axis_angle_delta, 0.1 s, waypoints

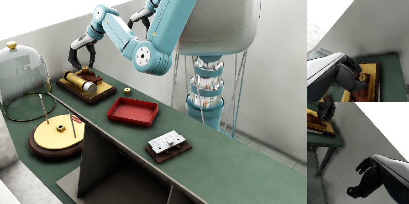R 323 -89 95, 0 0 -100, 100 0 0, 55, tips 15 12 124, 21 82 126, 4 82 125. L 469 196 81, 0 1 -100, -97 -25 0, 29, tips 14 -24 125, 24 -69 126, 6 -68 125. Base. Camera -24 1139 617, 19 -80 -57, -98 -22 -1

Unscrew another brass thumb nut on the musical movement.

right position: 0.0 0.0 0.0; gripper: 5.4; thumb: 0.0 -0.1 0.0; index: 0.0 0.1 0.0; middle: 0.0 0.0 0.0
left position: -0.1 -0.1 0.3; rotation: -0.01 0.01 -1.00 36.5; gripper: 3.1; thumb: 0.0 0.1 0.0; index: 0.0 -0.1 0.0; middle: 0.0 -0.1 0.0
base: 0.0 0.0 -0.1
